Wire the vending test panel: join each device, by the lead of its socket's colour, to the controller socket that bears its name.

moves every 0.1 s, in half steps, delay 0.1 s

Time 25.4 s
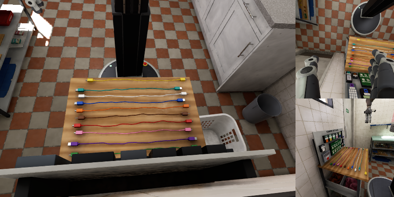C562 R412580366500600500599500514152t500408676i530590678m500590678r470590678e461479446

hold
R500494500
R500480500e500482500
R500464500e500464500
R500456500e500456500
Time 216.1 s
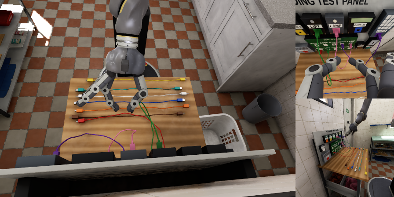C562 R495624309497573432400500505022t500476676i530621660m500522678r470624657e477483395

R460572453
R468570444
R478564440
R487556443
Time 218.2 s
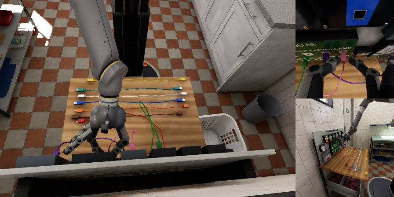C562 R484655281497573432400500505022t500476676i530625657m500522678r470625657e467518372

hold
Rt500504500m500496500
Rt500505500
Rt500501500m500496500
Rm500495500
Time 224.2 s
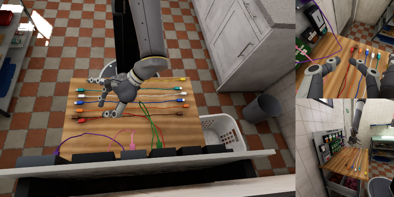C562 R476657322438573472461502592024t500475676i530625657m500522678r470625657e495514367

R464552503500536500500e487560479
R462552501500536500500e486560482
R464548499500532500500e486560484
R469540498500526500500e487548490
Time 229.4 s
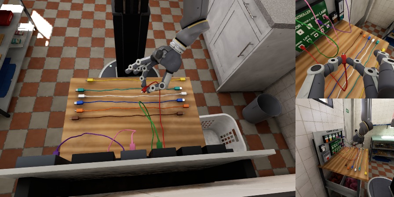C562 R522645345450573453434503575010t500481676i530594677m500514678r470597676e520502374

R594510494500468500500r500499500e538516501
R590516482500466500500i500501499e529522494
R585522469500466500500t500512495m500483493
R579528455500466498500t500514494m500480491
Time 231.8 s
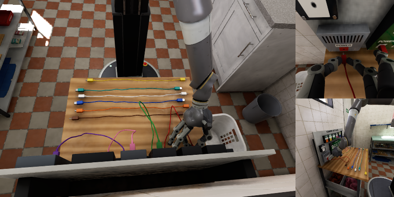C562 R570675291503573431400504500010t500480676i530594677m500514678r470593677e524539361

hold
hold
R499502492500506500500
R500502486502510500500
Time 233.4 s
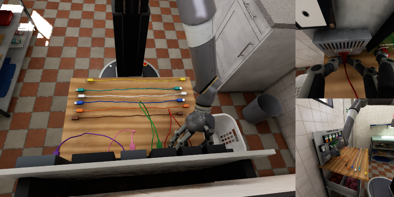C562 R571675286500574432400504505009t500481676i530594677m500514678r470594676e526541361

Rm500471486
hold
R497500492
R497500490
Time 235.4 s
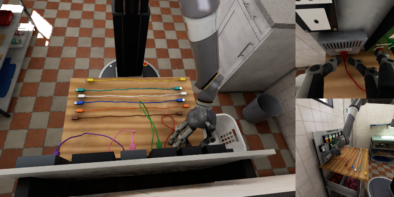C562 R571670290499573432400503505020t500476676i530599675m500519678r470599674e526537362

R489432570500506502500i500519487r500516490
R486430575500510502500r500514490
R480434577500516502500i500508493r500512491
R470440579500524502500i500504496
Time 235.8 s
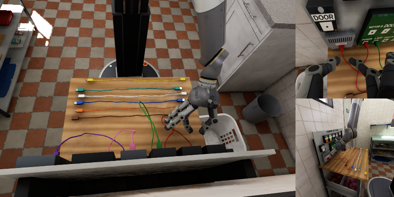C562 R568655306495573432401503511024t500475676i530621660m500522678r470619662e525520367

R462446578500530502500i500503497e515440534
R455452574500534502500e512448531
R449460569500536502500r500501499e512454531
R441470560500536502500i500505496
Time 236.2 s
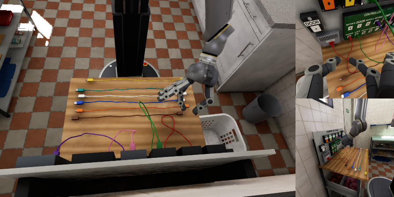C562 R559643323480573435405503532024t500475676i530621660m500522678r470624658e528506374

R434478553500538502500
R431484545502538502500
R429488540502538502500i500501499
R423492530500540502500e488490504
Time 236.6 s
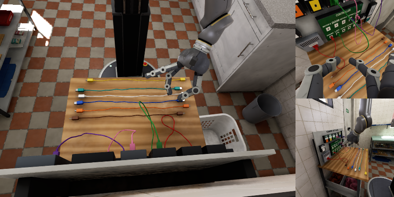C562 R544639334463573443418502557024t500475676i530625657m500522678r470625657e529499379

R419498525500540502500
R414504517500538502500
R410508510500538502500
R407514502500538500500e465510482
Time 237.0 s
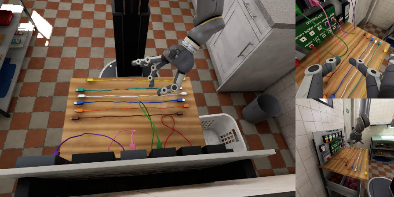C562 R525639339447573457438502578024t500475676i530625657m500522678r470625657e525497380

R409518496500538500500e459516477
R406524488500538500500
R407530484502536500500
R409536482500534500500
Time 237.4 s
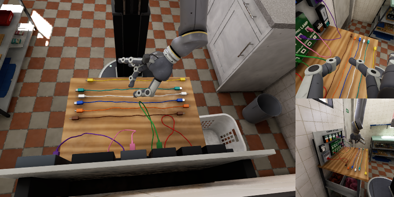C562 R504643338437573474464502593024t500475676i530625657m500522678r470625657e517500375

R410542477500532500500e456542469
R410546475500530500500e449550468
R412550473500528500500e452554470
R416554473500528500500e454560470
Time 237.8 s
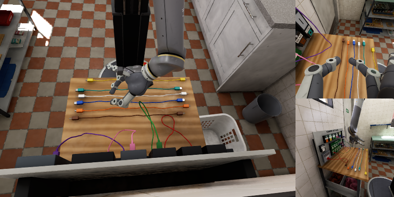C562 R486652334433573489485501599024t500475676i530625657m500522678r470625657e507509369

R417556470500528500500e454566472
R419558468500526500500e454570476
R425558469498524500500e455572480
R436550474498520500500
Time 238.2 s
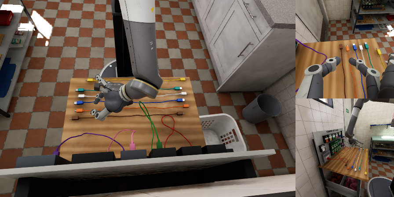C562 R465666327432573506509501600024t500475676i530625657m500522678r470625657e497524362

R449540478498514500500
R466528484498510500500
R483516490
R491506495500502498500
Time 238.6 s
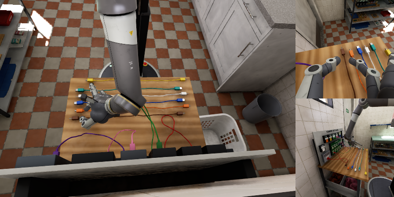C562 R455674323433573513521502598024t500475676i530625657m500522678r470625657e490537360

R498500500
hold
hold
R492506499500498502500
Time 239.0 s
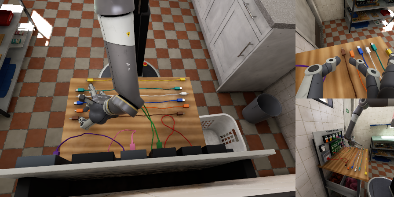C562 R455675323433573513521501598024t500475676i530625657m500522678r470625657e489538360

R482512500
R468522500500496500500
R458530499498496500500
R462534501498496500500
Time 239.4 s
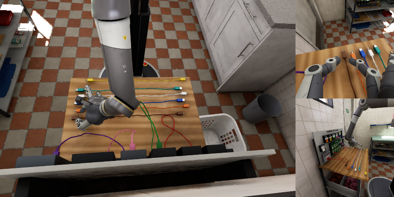C562 R449678323432573512519501598024t500475676i530625657m500522678r470625657e488540360

R474532501
R486530500
R494528501
R498520500
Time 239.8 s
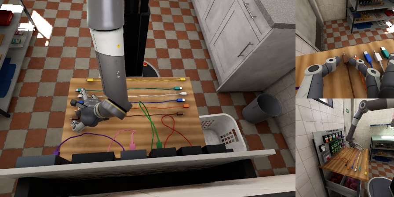C562 R444686323432573511518502598024t500475676i530625657m500522678r470625657e485546359

R500514502t500505500m500496500
R503512506
R503510510496500501500t500505500m500497501
Rt500506500m500496501
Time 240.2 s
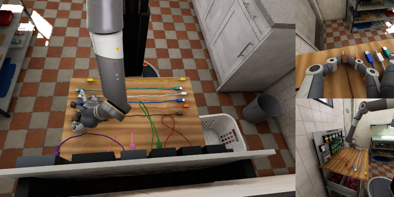C562 R444687322432573512517500598018t500477676i530625657m500519678r470627655e485549359

Rm500495500
Rt500501500m500494500
Rt500509497i500497502m500488496r500496503
Rt500516494i500494505m500478490r500493506
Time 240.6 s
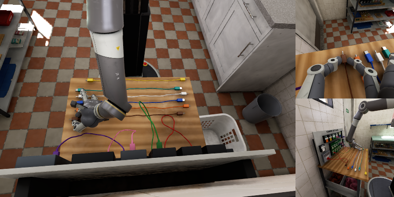C562 R444687323432573511517501599013t500479677i530625657m500516679r470626655e485548359

Rt500523490i500493506m500470484
Ri500492506r500493506
Ri500492506m500472486r500493506
R501506506i500492506
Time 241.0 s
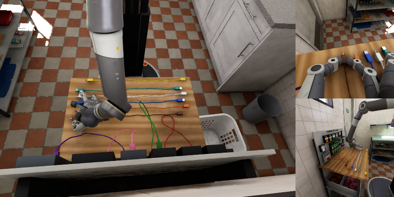C562 R444687323433573512517500598009t500480676i530616664m500513678r470626656e485548359

R501498504i500492505r500493506
R501486504494496503500i500492505r500493506
R501470504494492503500i500492505r500493506
R506458503496486501500t500518493i500492505m500476489r500492506e503448506
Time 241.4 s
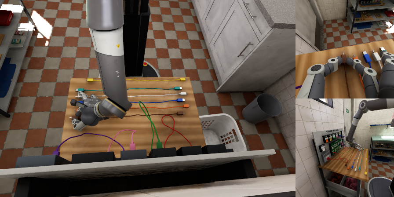C562 R444685324432573510516501599009t500481676i530607670m500513678r470620660e485546359

R513452504498478500500t500513495i500492505m500484493r500492506
R517456506500472502500t500511496i500493504m500487495r500492506
R523460507500468502500i500496502r500492505
R525466507500466500500r500492505
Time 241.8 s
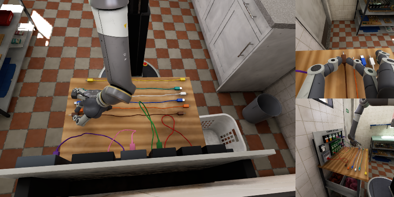C562 R447675325431573497498502600010t500480676i530598675m500514678r470611667e487534361

R525468507500464500500r500492505
R525472505500464500500t500512496i500499500m500485494r500492505e508462511
R525476503500466500500t500511496m500486494r500492504
R522480499500466500500t500513495i500499500m500483493r500494503
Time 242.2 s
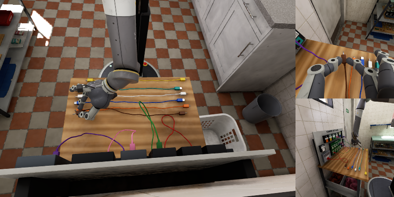C562 R453668325435573478470502595010t500480676i530596676m500514678r470602673e491523363

R522482497500464500500t500515494i500499500m500480491r500496502
R520484495500464500500t500517494m500478490r500496502
R517484494500464500500t500518492m500475488r500497501
R517486494500464500500t500520491m500472486
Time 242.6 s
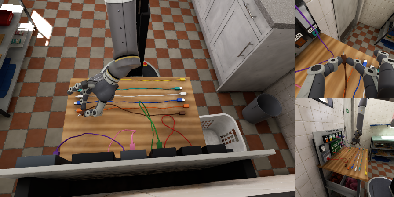C562 R458664324443573461445502584010t500481676i530595676m500514678r470596676e491517366

R519486491500464500500t500521491m500471485
R519488487500464500500
R518490482500464500500
R517492478500464500500
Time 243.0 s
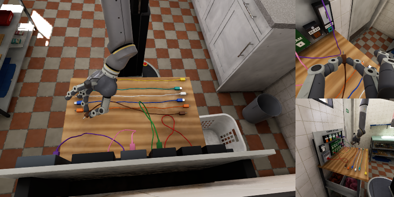C562 R463661321456573447424501565009t500481676i530595676m500514678r470595676e486513368

R519492473500464500500
R520496469500464498500
R517500463500464498500
R517504459500466500500
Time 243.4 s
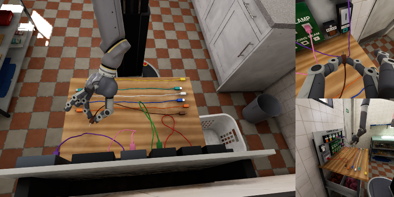C562 R468660315472573437409501541009t500481676i530595676m500514678r470595676e480512370

R520508455500466500500
R528514450500466498500
R531520442500468498500
R534526435500474498500
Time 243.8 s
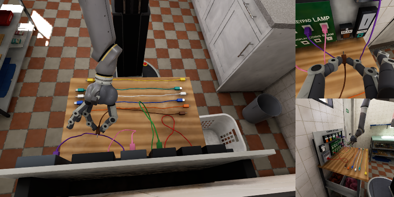C562 R473662304490573432401501517009t500481676i530595676m500514678r470595676e474515371

R536532433500478498500
R530530440500482498500
R518524451500488498500
R508516467500494498500
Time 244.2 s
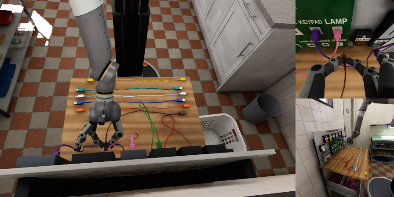C562 R480668291500573432400502502009t500481676i530595676m500514678r470595676e472524368

R503510479
R503504490t500515494i500499501m500479491r500499501
Rt500510496i500498501m500487495
hold
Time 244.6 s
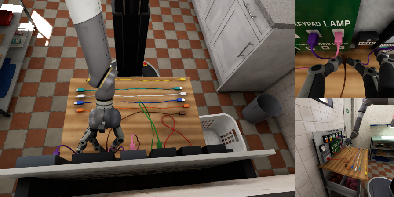C562 R481671286503573432400503499010t500481676i530595676m500514678r470595676e472528367

Ri500499500
hold
hold
hold
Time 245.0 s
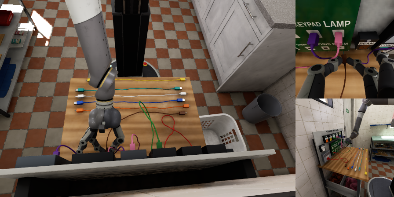C562 R481671286503573432400503499010t500481676i530594676m500515678r470594677e472528367

hold
R508502497500506500500
R515502494500512500500
R519502491500514500500t500511496m500484494r500501499
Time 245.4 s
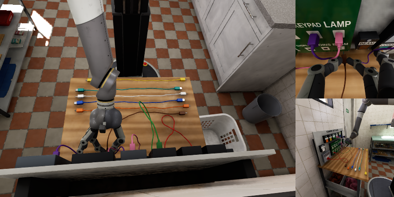C562 R482671286502573431400503501010t500481676i530594676m500515678r470594677e473528366

R517500492500514500500t500513495i500501500m500481492
R509500495t500512495i500500501m500483493
R503500494t500513495m500481492
R499500492t500510496m500486494r500499500
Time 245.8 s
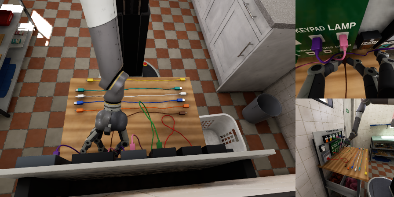C562 R485671284496573432401503510010t500481676i530595676m500515678r470594676e480528364

R499500492i500499500
R501500492i500500499
R503500490r500501500
R501500490
